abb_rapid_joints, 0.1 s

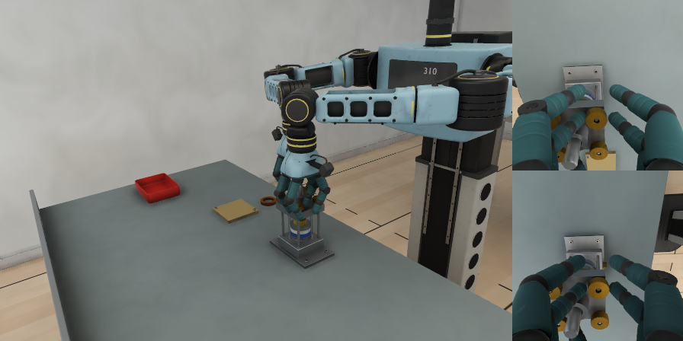R joints 85 22 -83 87 -95 95 67, 492 -51 144, 0 0 -100, -100 4 0, 25, tips 19 -21 131, 19 20 131, -19 22 132, -19 -21 131. L joints 92 13 -93 66 -88 88 49, 555 46 144, 1 0 -100, 100 -7 1, 25, tips 19 21 131, 19 -21 131, -19 -22 131, -19 21 131. Torso joints 714. Base. Camera 1025 622 530, -49 -79 -37, -83 55 -6
T_ROB_R: MoveAbsJ [85.4,22.2,-83.4,87.3,-94.5,94.6,66.8], vmax, fine, tool0;
T_ROB_R: g_MoveTo 25.2;
T_ROB_R: Set_thumb [18.6,-21.0,131.2];
T_ROB_R: Set_index [18.6,20.4,131.0];
T_ROB_R: Set_middle [-18.6,21.5,131.5];
T_ROB_R: Set_ring [-18.6,-21.2,130.9];
T_ROB_L: MoveAbsJ [92.2,13.0,-92.7,65.9,-87.7,88.5,48.9], vmax, fine, tool0;
T_ROB_L: g_MoveTo 25.4;
T_ROB_L: Set_thumb [18.8,20.7,130.9];
T_ROB_L: Set_index [18.6,-20.9,131.2];
T_ROB_L: Set_middle [-18.6,-21.6,131.5];
T_ROB_L: Set_ring [-18.6,21.3,130.8];
Set_torso [713.8];
Set_base [0.0,0.0,0.0];

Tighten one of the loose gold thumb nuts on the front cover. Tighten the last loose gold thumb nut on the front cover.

T_ROB_R: MoveAbsJ [85.3,22.2,-83.4,87.1,-94.5,94.5,64.6], vmax, fine, tool0;
T_ROB_R: g_MoveTo 15.2;
T_ROB_R: Set_thumb [18.6,-15.9,131.2];
T_ROB_R: Set_index [18.6,15.4,131.0];
T_ROB_R: Set_middle [-18.6,15.5,131.5];
T_ROB_R: Set_ring [-18.6,-16.2,130.9];
T_ROB_L: MoveAbsJ [92.1,13.0,-92.6,65.8,-87.6,88.8,51.3], vmax, fine, tool0;
T_ROB_L: g_MoveTo 16.3;
T_ROB_L: Set_thumb [18.8,16.7,130.9];
T_ROB_L: Set_index [18.6,-15.8,131.2];
T_ROB_L: Set_middle [-18.6,-15.5,131.5];
T_ROB_L: Set_ring [-18.6,16.0,131.1];
Set_base [-0.1,0.0,0.0];
